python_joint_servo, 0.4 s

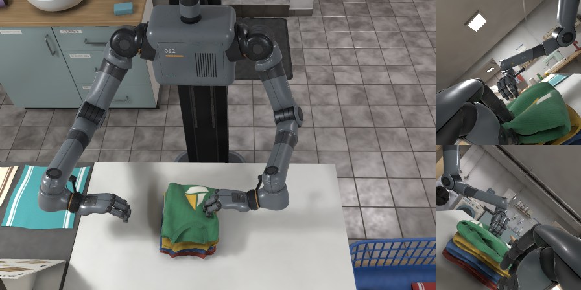R joints 29 31 2 79 102 -93 -71, 581 -192 111, 2 57 -82, 3 82 57, 10, tips 16 33 123, 25 60 125, 6 60 124, -14 61 121. L joints 17 26 -7 96 101 -74 -67, 543 78 93, 8 -66 -74, -9 74 -67, 2, tips 15 -36 124, 24 -54 126, 6 -54 126, -13 -50 122. Torso joints 718. Base. Camera 1189 177 1284, -60 -6 -80, -6 100 -3
right.servo_j([0.499, 0.549, 0.031, 1.373, 1.777, -1.622, -1.244])
right.gripper.move(0.010)
right.move_thumb(0.016, 0.033, 0.123)
right.move_index(0.025, 0.060, 0.125)
right.move_middle(0.006, 0.060, 0.124)
right.move_ring(-0.014, 0.061, 0.121)
left.servo_j([0.295, 0.453, -0.116, 1.678, 1.768, -1.296, -1.170])
left.gripper.move(0.002)
left.move_thumb(0.015, -0.036, 0.124)
left.move_index(0.024, -0.054, 0.126)
left.move_middle(0.006, -0.054, 0.126)
left.move_ring(-0.013, -0.050, 0.122)
torso.move(0.718)
base.move(0.000, 0.000, 0.000)

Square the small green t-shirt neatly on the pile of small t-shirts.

left.servo_j([0.297, 0.458, -0.112, 1.689, 1.768, -1.297, -1.157])
left.gripper.move(0.038)
left.move_thumb(0.017, -0.018, 0.123)
left.move_index(0.027, -0.076, 0.124)
left.move_middle(0.006, -0.074, 0.124)
left.move_ring(-0.014, -0.069, 0.121)
